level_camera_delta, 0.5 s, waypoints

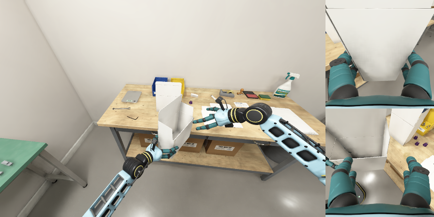R 211 409 410, -54 65 54, 70 0 71, 112, tips 19 -66 131, 19 66 131, -19 66 131, -19 -66 131. L 20 555 357, 63 31 71, 75 0 -67, 111, tips 19 64 132, 19 -63 132, -19 -58 132, -19 59 132. Base. Head 0 40. Camera 723, 0 64 77, 100 0 0

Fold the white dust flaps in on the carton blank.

R501501501t500499500i500500500r500499499 L501500501500500500485t500495502i500510503m500521503r500478503 B531436532
